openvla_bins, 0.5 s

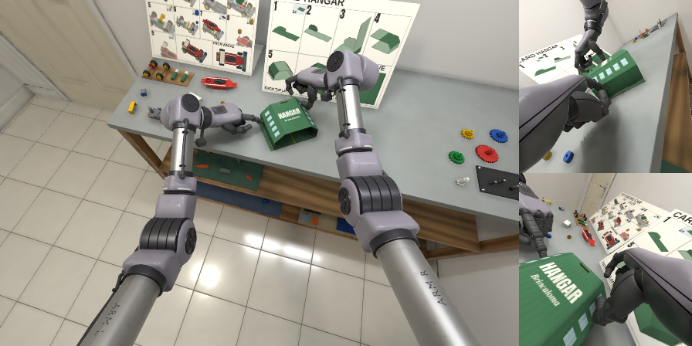R 125 -243 739, -22 37 90, -63 -76 16, 23, tips 18 21 108, 23 73 110, 5 44 75, -11 40 66, -27 38 59. L -57 -137 747, 36 32 88, -82 56 13, 0, tips 33 -78 95, 27 -116 119, 5 -40 64, -11 -37 59, -27 -36 55. Base. Head -3 64. Camera 1401, 0 -44 -90

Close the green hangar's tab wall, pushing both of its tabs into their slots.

128 128 128 128 128 128 66 127 126 128 128 128 128 128 128 128 128 128 128 128 128 128 122 130 125 128 128 128 0 128 128 128 128 133 131 128 128 128 128 128 128 128 128 128 128 128 128 128 128
